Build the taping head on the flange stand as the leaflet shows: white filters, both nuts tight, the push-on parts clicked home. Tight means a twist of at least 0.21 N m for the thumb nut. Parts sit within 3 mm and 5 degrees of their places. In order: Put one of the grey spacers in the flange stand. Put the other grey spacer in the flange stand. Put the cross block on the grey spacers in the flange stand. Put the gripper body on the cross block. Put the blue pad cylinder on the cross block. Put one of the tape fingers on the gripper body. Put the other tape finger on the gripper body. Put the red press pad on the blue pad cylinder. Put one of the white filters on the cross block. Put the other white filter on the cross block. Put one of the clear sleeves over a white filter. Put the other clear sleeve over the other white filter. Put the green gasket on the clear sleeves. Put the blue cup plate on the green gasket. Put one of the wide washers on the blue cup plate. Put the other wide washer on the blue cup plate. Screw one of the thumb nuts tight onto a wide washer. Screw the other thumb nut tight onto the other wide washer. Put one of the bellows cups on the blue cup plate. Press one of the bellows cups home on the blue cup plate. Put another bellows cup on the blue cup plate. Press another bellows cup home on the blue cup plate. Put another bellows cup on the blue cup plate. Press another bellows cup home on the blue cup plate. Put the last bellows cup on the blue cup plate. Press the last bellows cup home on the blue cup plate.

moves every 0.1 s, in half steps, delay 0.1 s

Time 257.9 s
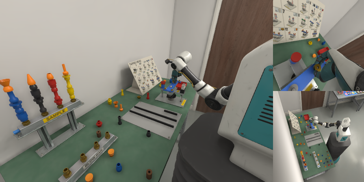C526 R569591475499600500511500599019t514529624i525561625m507565625r490543556l478541551e605588397

R503494497500516500500
R503496497500518500500
R502496494500518500500
R502494494500516500500
R502494494499516498500
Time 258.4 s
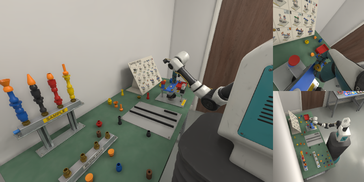C526 R569591475499600500524500597020t515529624i524561625m507565625r490543556l478541551e601588397

R502494494499518498500
R504496495500524500500
R504496495500536500500
R502494494500536500500
hold
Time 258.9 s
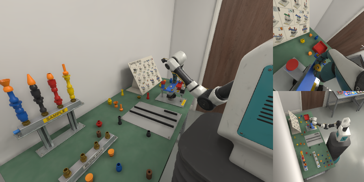C526 R569591475499600500544501590020t515529624i524561625m507565625r490543556l478541551e593587397

hold
hold
R504496495500524500500
R504496495500542500500
R502494494499534498500
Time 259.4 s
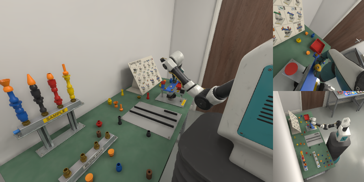C526 R569591476499600500556501583020t515529624i524561625m507565625r490543556l478541551e589586397

R502494492499516498500
hold
R504496493500502500500
hold
hold
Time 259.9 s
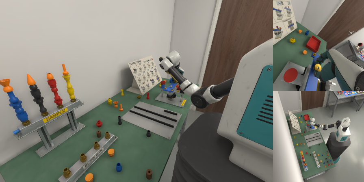C526 R569591476499600500564500577020t514529624i524561625m507566625r490543556l478541551e588585397

R502494492t504513497i499494498m499491497
Rt500499500i500499500m500499500
R502492492t500498500i500502500m500502500
R502488494t500496500i499504500m500503500
R488472497500496500500t500490500i499512499m500509499r500499502l500499501
R471456500500488500500t501490500i500514499m499511499r500497503l501498505
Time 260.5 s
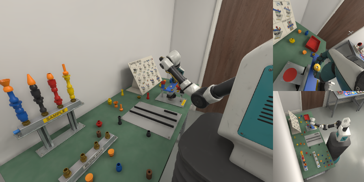C526 R569588475499600500564500577031t514524624i524568626m507571626r490542556l478541551e586584398

R443454505500478500500t501493500i500511499m499506499r500498506l500499504
R423464510500470500500i500503500r500499504l500499503
R410472511500464500500m500498500l500500502
R408472510500464500500r500500502
R411472509500464500500r500500502l501500502
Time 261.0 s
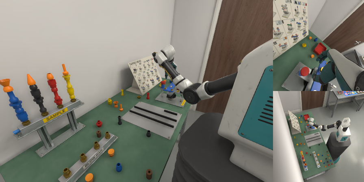C526 R551580478500600499543501590045t515517624i524577625m506576625r490540562l478539556e572577398

R412472509499464502500r500500502
R412474509501464502500r500500502l500500502
R415476508502466501500r500500502l500500502
R424478506502470501500r500500502
R438480506502474501500
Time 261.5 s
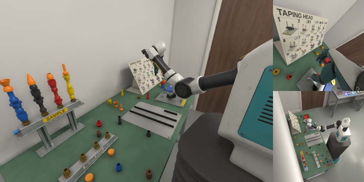C526 R529575481500600499515501599045t515517624i524577625m506576625r490540565l478539559e561568398

R462486502501484502500
hold
hold
hold
R501496498
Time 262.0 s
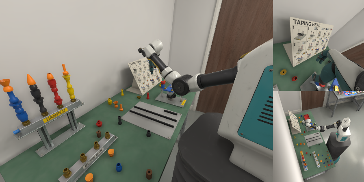C526 R524573481499600500508500600045t515517624i524577625m506576625r490540566l478539559e559566398

hold
B497494504
B493485513
R507496498500500500500 B488475522
B485469528
B484466531
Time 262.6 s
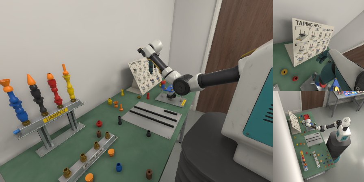C526 R524573481500600500504500600045t515517624i524577625m506576625r490540566l478539559e564566400

B485469529
B488475522
B492484514
hold
hold
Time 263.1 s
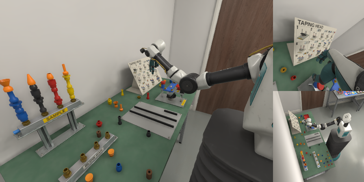C526 R525573482499600499496501600045t515517624i524577625m506576625r490540566l478539559e568566403

hold
hold
hold
hold
hold
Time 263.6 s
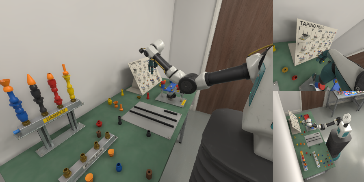C526 R524573481499600499496500600045t515517624i524577625m506576625r490540566l478539559e569566403

hold
hold
R480522490500488500500
R459548483500474500500
R445568477500464500500
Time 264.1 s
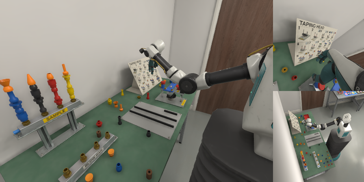C526 R522576480500600499491501600045t515517624i524577625m506576625r490540566l478539559e569568401

R438570477502462501500
R438574477500460500500
R438572477500460500500
R439574475501460503500
R441572475501462503500
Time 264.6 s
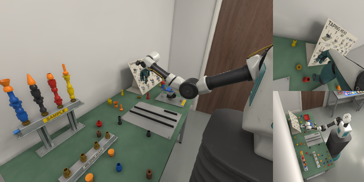C526 R507595475501600499458501591045t515517624i524577625m506576625r490540566l478539559e568571396

R445564477501466503500
R453552483500470500500
R472528489
R490508494501494503500
hold
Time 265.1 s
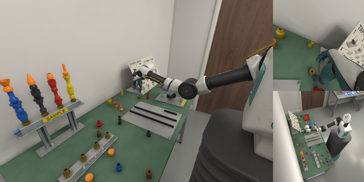C526 R496608472501600499438501579045t515517624i524577625m506576625r490540566l478539559e566570395

hold
R501496498500500500500
R501496498
hold
hold
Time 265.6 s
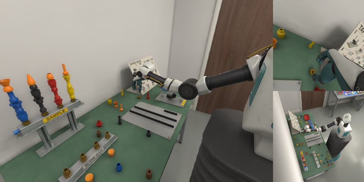C526 R496608472500600499438500579045t515517624i524577625m506576625r490540566l478539559e566570395

R508522501
R515548506
R517564507
R512556507
R508546501
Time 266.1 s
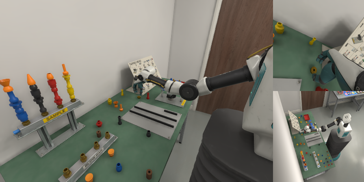C526 R498618473500600499438501579045t515517624i524577625m506576625r490540566l478539559e568572396

R503534497
R502518496
hold
hold
hold
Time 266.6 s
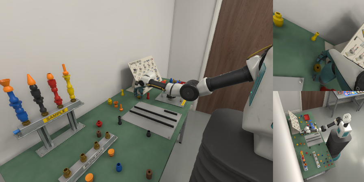C526 R499625473500600499438500579045t515517624i524577625m506576625r490540566l478539559e569573396

Rt500512500i500488500m500489500
Rm500488500
Rt500511500i500489500m500490500
Rt500503500
Ri500499499m500499499
Rt501508498i499497499m500496498r500500498l501500498
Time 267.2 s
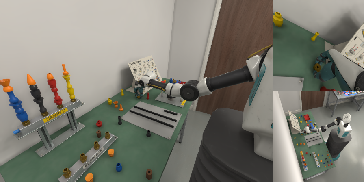C526 R499624474499600499438500579024t515526625i524565626m506566626r490540566l478539559e569573396

Rt501513496i499495498m500494497r500500497
Rt501510497i499496499m500495498l501500497
R502478496t501510497i499494499m500493498r500500497
R506448496500498500500i499495499r500500497l501500498
R521424491500492500500l500500498
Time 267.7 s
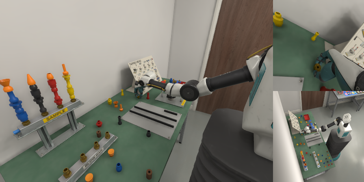C526 R499622473500600499438500579022t515528624i524564625m507565625r490540562l479539556e569573396

R546416484500484500500t500512498m499493498r500500497l500500498
R566418477500478500500t501514496i499494498m499492497l500500498
R578420474500474500500t501516496i499493498m499491497r500501497l500501498
R581422471498472499500l500501498
R581422471498472499500
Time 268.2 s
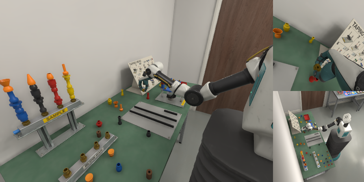C526 R513603469499600500427500568021t515528624i523563625m506565625r490540558l479540553e580583396

R581422473498472499500r500501499l500501499
R582424474498472499500
R588432471498470499500
R595450470498466499500t500515496r499501499l500501499
R600468468498466499500
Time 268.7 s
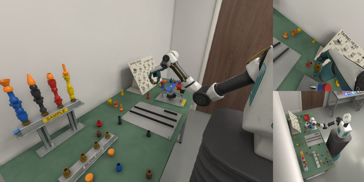C526 R533586463499600500412499548021t515528624i523563625m506565625r490541557l478541551e600586406

R600484468496466498500
R591494468496468498500
R579496472498472499500
R557496476498480499500t501514496i499495499m500492497r500501500
R530496486
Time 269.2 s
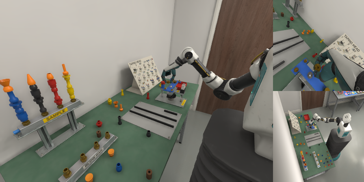C526 R556584456500600499403501523021t514528624i523563625m506565625r490542556l478542551e637578416

R508498492497496501500t501511497i500496499m500493497
Rt500509498i500497499m500494498
R498498499
Rt500509498
R500504500
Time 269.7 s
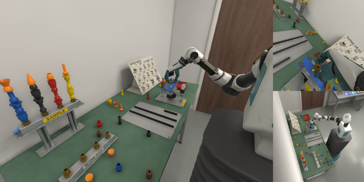C526 R558584455500600498402500520022t514527624i524563625m506565625r490543556l478542551e640576417

R500510500
R501514498
R501510498
R499508497
R499508497
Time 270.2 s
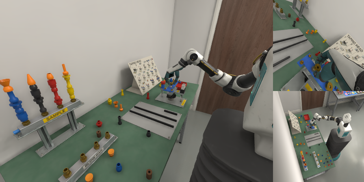C526 R558587456500600498402500520022t514527624i524563625m506565625r490543556l478542551e641577416

R499506497
R499502497
hold
hold
R499500497
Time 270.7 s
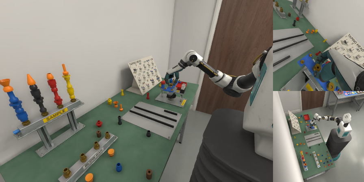C526 R558588456500600498402500520022t514527624i524563625m506565625r490543556l478542551e641578415

R499504497
hold
hold
Rt501510498
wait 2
R494498500t500505499i500499500m500497499
R487498501t499500500i500499500m500499500
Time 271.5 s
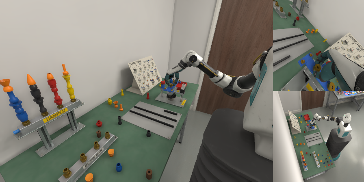C526 R558589455500600498402500520022t515527624i524563625m506565625r490543556l478542551e641578415

R482496501503500499500t500498500i500502500m500502500
R478496500t500498499i500505500m500506500
R476498490t500498499i500509500m500508500r500499502l500499501
R472498480r500497503l501497503
R465498481t501505499r500498506l500499504
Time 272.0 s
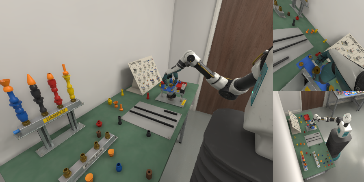C526 R555589455501600499402501521040t514515625i524569625m506571625r490542557l478541551e632583412

R458496491t502508499r500499504l500499503
R460496507t501511499r500500503l501499506
R468496524t499512499r500500502
R487498536t497509499r500500502
R504498536t498502500r500500502
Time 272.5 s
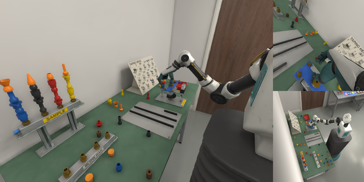C526 R546589456501600499402501520034t516523624i524572625m506572625r490540563l479539559e619585411

R523496527t499498501r500500502
R531496513t500496501r500500502
R536496496
R534498481t500494501
R525498467t502492501
